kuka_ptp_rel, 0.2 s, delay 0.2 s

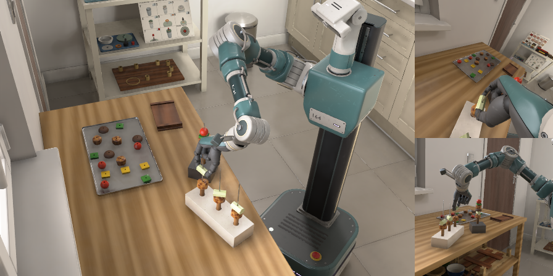R joints 128 17 -129 89 100 -101 162, 577 -141 913, 28 -9 -95, -21 -98 3, 18, tips 15 24 124, 15 70 125, 6 44 66, -10 42 58, -21 41 53. Torso joints 494. Base. Camera 1335 469 1820, -61 -48 -63, -63 78 2

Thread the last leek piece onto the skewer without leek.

PTP_REL {A1 -0.79, A2 -0.04, A3 -0.15, A4 0.20, A5 -0.46, A6 0.49, A7 0.66}
GRIP(3.4)
